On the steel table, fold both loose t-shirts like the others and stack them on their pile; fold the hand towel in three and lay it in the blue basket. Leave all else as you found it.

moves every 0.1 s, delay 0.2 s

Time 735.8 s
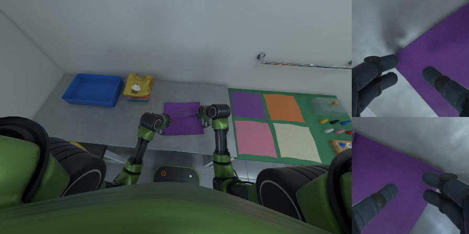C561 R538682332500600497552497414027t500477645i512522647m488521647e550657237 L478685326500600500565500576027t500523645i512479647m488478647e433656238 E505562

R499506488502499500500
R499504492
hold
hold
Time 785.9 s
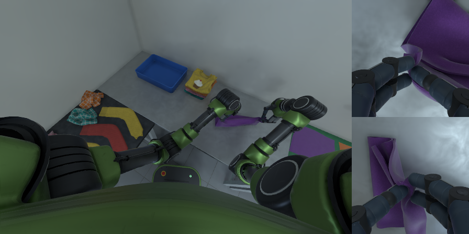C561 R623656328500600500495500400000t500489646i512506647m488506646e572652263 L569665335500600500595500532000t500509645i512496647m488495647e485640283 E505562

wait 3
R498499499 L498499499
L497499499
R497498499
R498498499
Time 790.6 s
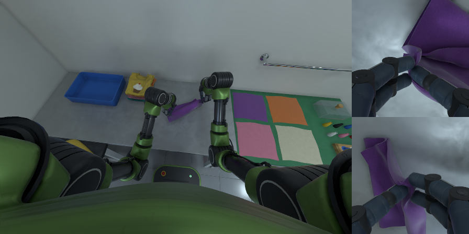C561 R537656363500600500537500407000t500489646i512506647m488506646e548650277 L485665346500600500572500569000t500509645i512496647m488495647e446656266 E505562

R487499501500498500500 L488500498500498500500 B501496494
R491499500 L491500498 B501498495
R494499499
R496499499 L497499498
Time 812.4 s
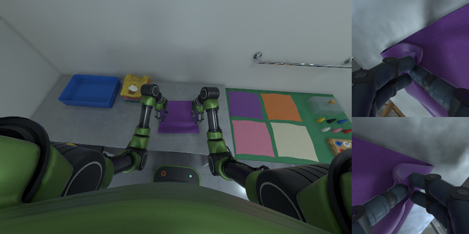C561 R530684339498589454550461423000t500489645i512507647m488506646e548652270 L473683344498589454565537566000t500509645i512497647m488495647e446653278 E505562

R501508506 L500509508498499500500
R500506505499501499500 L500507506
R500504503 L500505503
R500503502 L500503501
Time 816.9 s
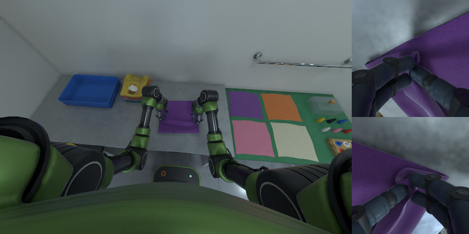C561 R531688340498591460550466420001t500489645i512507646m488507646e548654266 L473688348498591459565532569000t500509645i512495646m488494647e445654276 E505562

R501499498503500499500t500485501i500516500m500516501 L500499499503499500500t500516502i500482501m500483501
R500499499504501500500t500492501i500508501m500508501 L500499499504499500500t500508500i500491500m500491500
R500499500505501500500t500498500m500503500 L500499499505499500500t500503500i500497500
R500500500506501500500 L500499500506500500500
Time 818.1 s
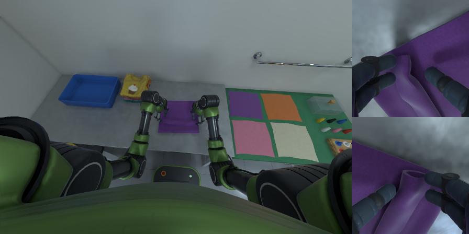C561 R531689344499598480547483413032t500475645i512524647m488524647e548656258 L473688351499598480561516577032t500525645i512476646m488476647e444656268 E505562

R500499529511504499500 L500499522511495501500
R501499531509505500500 L500498525509494501500
R501498533508506500500 L500497528508494500500
R501496535507506500500 L500497530507494500500
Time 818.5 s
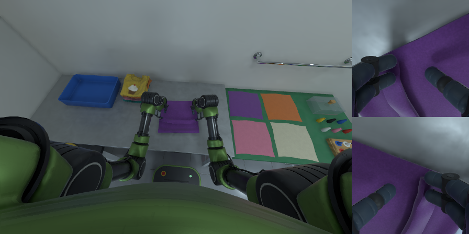C561 R531689354500600492542493410032t500475645i512524647m488524647e548655260 L473688359499600493557506582032t500525645i512476646m488476647e444656268 E505562

R501495536505507499500 L499495532505494500500
R502494536504507499500 L500494532504494500500
R501493533503506500500 L500493531502494500500
R502492530502505500500 L500493528501495500500
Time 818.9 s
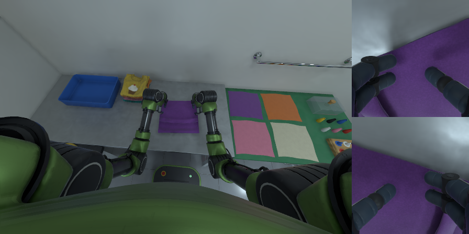C561 R532687367500600499535499406032t500475645i512524647m488524647e547653268 L473687370500600499551501586032t500525645i512476646m488476647e445655274 E505562

R501492526501504500500 L500492525501496500500
R501492523500504500500 L499492521501497500500
R501493518500503500500 L499493517
R501494514500503500500 L499494513500498500500
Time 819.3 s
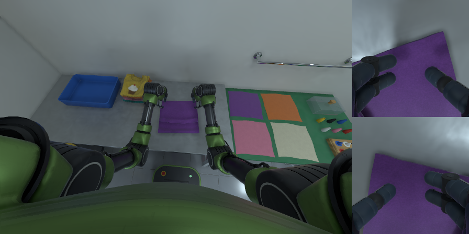C561 R533685377500600500530500405032t500475645i512524647m488524647e546650276 L474685379500600500546500589032t500525645i512476646m488476647e447652282 E505562

R501495509 L500495509
R501496506 L500496506
hold
hold
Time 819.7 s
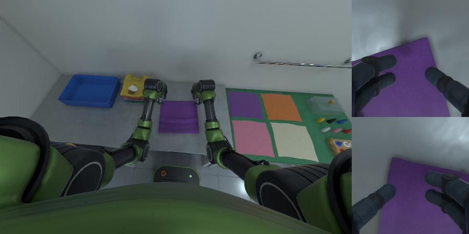C561 R533684380500600499528500404032t500475645i512524647m488524647e546648280 L474684383500600499545500589032t500525645i512476646m488476647e448651285 E505562

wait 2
R499499497 L500499497
R499499493500499500500 L501498494
R498498488500498500500 L501497488500502500500
R498496482499497500500 L502496482499503500500
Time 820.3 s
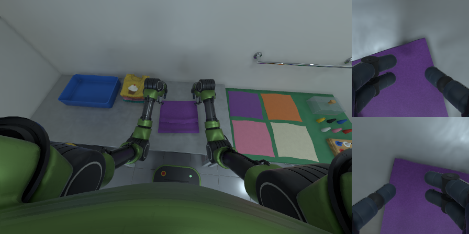C561 R533683380500600500528500404032t500475645i512524647m488524647e546648280 L474683383500600500545500590032t500525645i512476646m488476647e448651286 E505562

R497494475498495500500 L502495475498505500500
R496495469497494500500 L503495469497506500500
R495495463497493500500 L504495464497507500500
R495496460496492501500 L504496460496508500500
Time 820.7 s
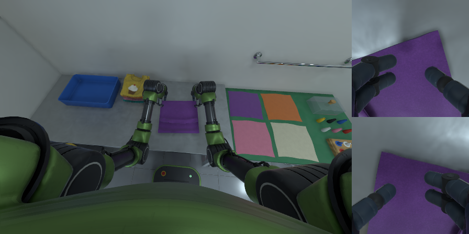C561 R532682373500600498533498405032t500475645i512524647m488524647e546650275 L474682376500600498549502587032t500525645i512476646m488476647e447652281 E505562

R494497458496492501500 L505497458496508500500
R494498458496492501500 L505498457496508500500
R493500457496493500500 L505500457496508499500
R493501457496493500500 L505501457496507499500
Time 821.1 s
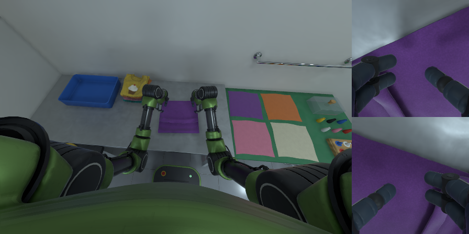C561 R530681361499600495540495409032t500475645i512524647m488524647e547653269 L475681364500600495556505583032t500525645i512476646m488476647e446654275 E505562

R493502457495493501500 L505503457495507499500
R492503458495493501500 L506503458495507499500
R493504460496494501500 L505504460496506499500
R493505462496494501500 L505505463496506500500
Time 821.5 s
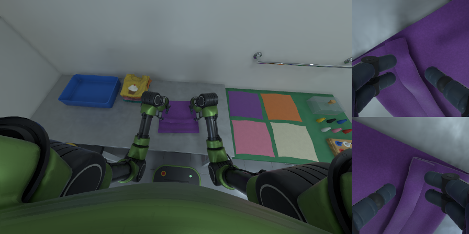C561 R527682345499599489549491413032t500475645i512524647m488524647e548656256 L477682347500599489564509577032t500525645i512476646m488476647e443657263 E505562

R494505468497495501500 L505505468497505500500
R494505474497496501500 L504505474497504500500
R496504482498497500500 L503504481498503499500
R497502488 L502503488
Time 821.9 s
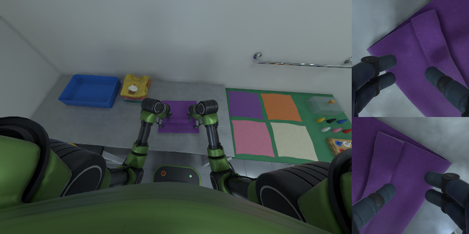C561 R524683335499599486554489416032t500475645i512524647m488524647e549657250 L478683337499599486568511572032t500525645i512476646m488476647e441657256 E505562

R499501493 L501501493
hold
hold
hold
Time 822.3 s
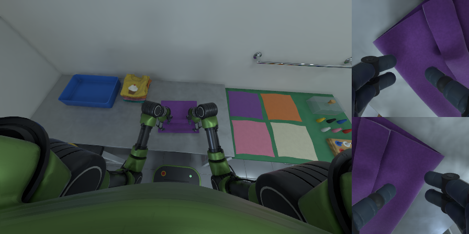C561 R524684331500599485555487418032t500475645i512524647m488524647e549657246 L479684333500599485570511571032t500525645i512476646m488476647e440657253 E505562

hold
R500499499501500501500
R500499500 L500499500501500500500
R500499501502500501500 L500499501502500499500
R499500501503501501500 L501500501504499499500
R499500502504501501500 L501500501504499498500
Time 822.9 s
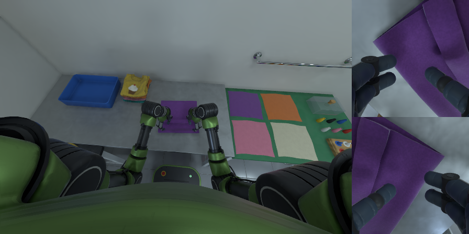C561 R524684331499599486556489418032t500475645i512524647m488524647e549657245 L479684333500599485570511571032t500525645i512476646m488476647e440657252 E505562

R499500502506501502500 L501500501505499498500
R500499503506501502500 L501499502506499497500
R500500503507502502500 L502500503507498497500
R499500504508502503500 L502500503508498497500
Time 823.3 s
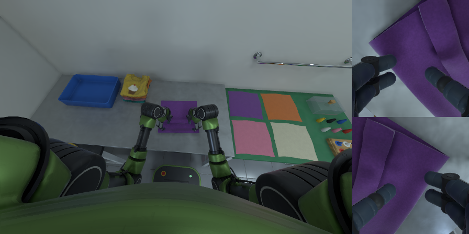C561 R523684332497600491555494416032t500475645i512524647m488524647e550657243 L479684334502600491569505572032t500525645i512476646m488476647e439657250 E505562

R499501504509502503500 L502501503508498496500
R498501504510502503500 L502501503509498496500
R498501504511503503500 L503501504510497495500
R498501504512503504500 L503501503511497495500
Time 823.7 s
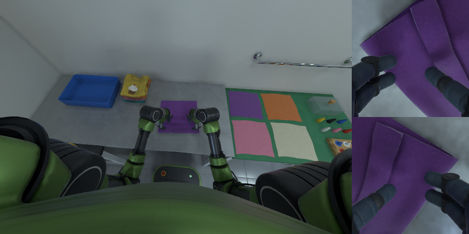C561 R523684334494600500553503415032t500475645i512524647m488524647e550657240 L480684336506600499567497574032t500525645i512476646m488476647e438657246 E505562

R498501504512503504500 L504501504512497495500
R497502504512502504500 L504502503512498495500
R496504503510502504500 L504504503510498495500
R496506503509501504500 L504506503508499496500
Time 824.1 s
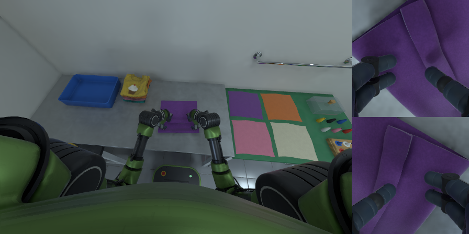C561 R522685336490599513550516415032t500475645i512524647m488524647e552657233 L481685338512599512564483575032t500525645i512476646m488476647e436656240 E505562

R496508503507501504500 L504508503506499496500
R496508503506500503500 L504508503505500496500
R497506505504500502500 L503506504504500497500
R498504507503500502500 L502504507503500498500
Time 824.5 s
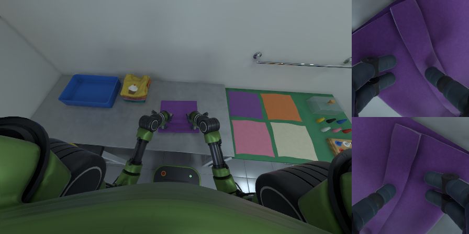C561 R521687338486596524547528416032t500475645i512524647m488524647e553656227 L483687339518596521562472573032t500525645i512476646m488476647e434655235 E505562

R499502511502500501500 L501501511
R500500514 L501500514
R500499515 L500500515
R500499515 L500499516
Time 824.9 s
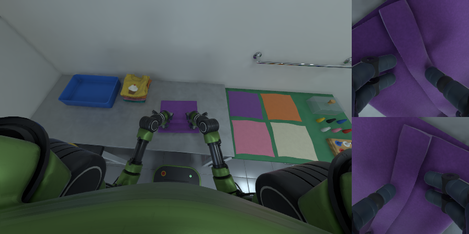C561 R520689341485595527547531417032t500475645i512524647m488524647e553656228 L484689342519595524561469573032t500525645i512476646m488476647e434655235 E505562

R500500515 L500499515
R500499515 L500499515
R500499515 L500499514
R500499515 L500499515
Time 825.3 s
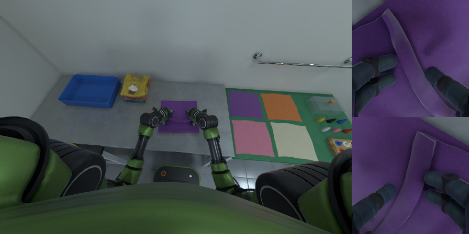C561 R520689347485595527547531417032t500475645i512524647m488524647e552657233 L484689348519595524561469573032t500525645i512476646m488476647e436656240 E505562

R500499515 L501499515
R501499514 L501499515
R501499514 L500500514
R501500513 L500500513
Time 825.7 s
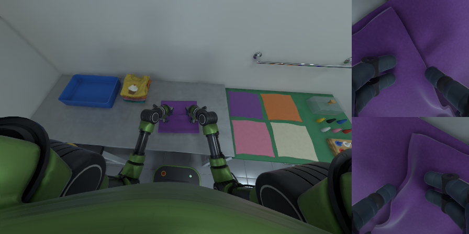C561 R520688353485595527547531417032t500475645i512524647m488524647e550657239 L484689354520595524561469573032t500525645i512476646m488476647e438657246 E505562

R500499512 L500499512
R500500511 L500499511
R500499510 L500499510
R500499509 L500500508
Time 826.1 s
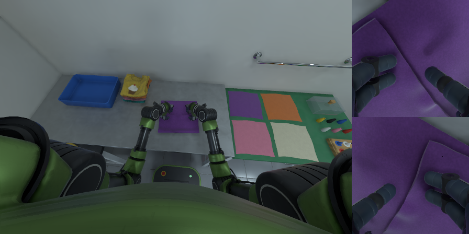C561 R521689357485595527547531417032t500475645i512524647m488524647e550657244 L484689358519595524562469573032t500525645i512476646m488476647e440657250 E505562

R500499507 L500500507
R500499506 L500499506
R500499504 L500499505
R500500503 L500499503
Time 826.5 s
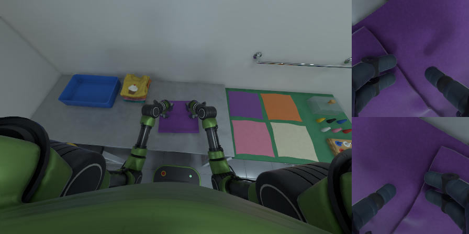C561 R521689360485595527547531417032t500475645i512524647m488524647e549657246 L484689361519595524561469573032t500525645i512476646m488476647e440657253 E505562

R500500502 L500499502
hold
R500499500
hold
